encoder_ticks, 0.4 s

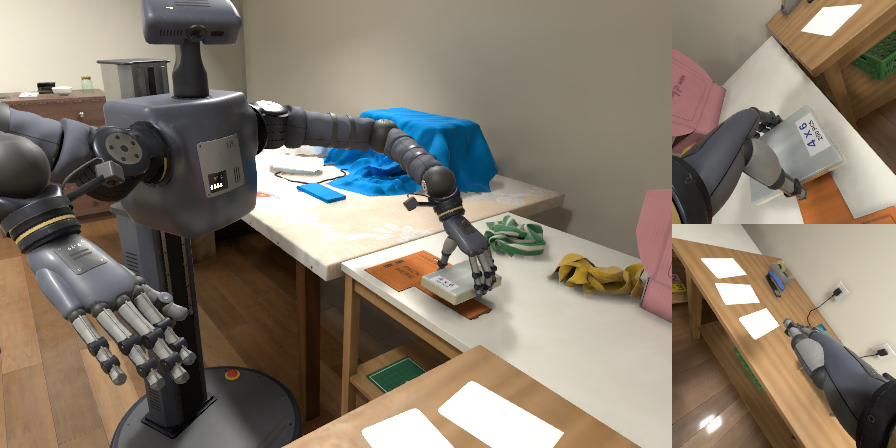R joints 39 123 -43 121 107 -42 10, 383 -475 978, 0 0 -100, 100 0 0, 29, tips 55 103 75, 26 141 100, 4 153 102, -17 145 97, -40 123 85. L joints 78 51 -89 97 65 -49 28, 604 200 807, 1 0 -100, -90 44 -1, 96, tips 14 13 123, 21 -103 125, 4 -102 125, -12 -102 122, -28 -97 106. Torso joints 587. Base. Camera 795 -741 1310, -44 82 -38, 88 48 2
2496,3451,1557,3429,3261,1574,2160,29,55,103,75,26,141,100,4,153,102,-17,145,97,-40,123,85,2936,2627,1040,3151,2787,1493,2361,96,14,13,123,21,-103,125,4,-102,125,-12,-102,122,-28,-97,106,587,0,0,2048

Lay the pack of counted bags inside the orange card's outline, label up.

2498,3453,1558,3429,3263,1572,2158,29,55,103,75,27,143,97,4,153,102,-17,145,97,-40,123,86,2900,2832,1044,3388,2739,1496,2409,85,14,-9,126,21,-91,127,4,-95,125,-13,-97,122,-28,-96,106,586,0,0,2048
